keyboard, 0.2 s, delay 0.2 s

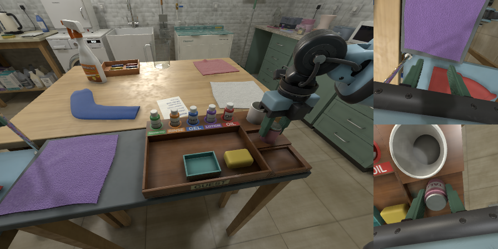R 244 284 288, 0 100 0, 99 0 17, 39. L -388 188 190, 0 100 -1, 16 -1 -99, 49. Base. Head -9 42. Camera 337, 0 67 74, 100 0 0

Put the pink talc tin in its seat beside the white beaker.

R> f5 x3
